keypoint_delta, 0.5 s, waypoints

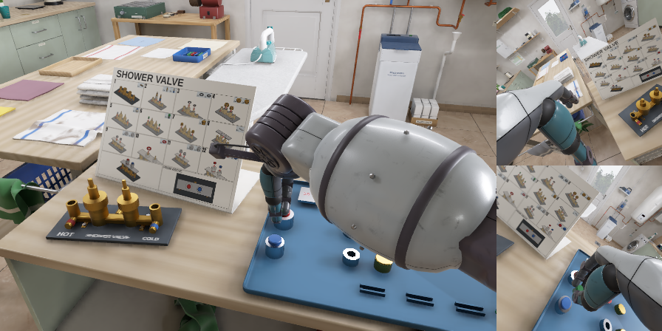R 54 445 576, 1 100 0, 22 0 97, 7, tips 22 43 153, 34 70 154, 9 71 154. L -563 233 647, 0 100 0, -22 0 -98, 119, tips 21 14 152, 30 -130 154, 6 -130 154. Camera 547, 0 51 86, 100 1 0

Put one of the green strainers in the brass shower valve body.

R316460535502500507496500494t500505499i500499500m500498499 L500500500
